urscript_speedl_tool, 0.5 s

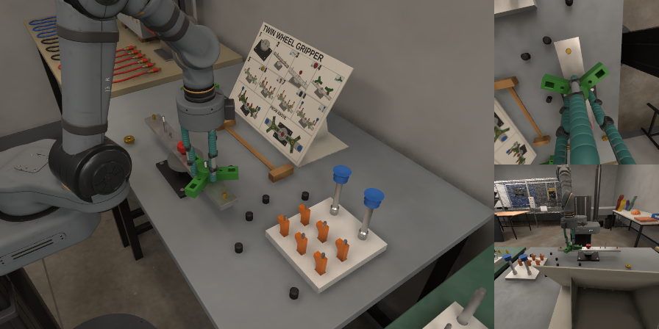R -100 572 696, 0 100 0, -43 0 -90, 44. Base. Camera 1523, 0 63 78, 100 0 0

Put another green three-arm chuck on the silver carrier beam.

speedl(in_tool([0.000, 0.000, -0.005, 0.00, 0.00, 0.00]), a=5)
rq_move(138)
set_base([0.000, 0.000, 0.000])
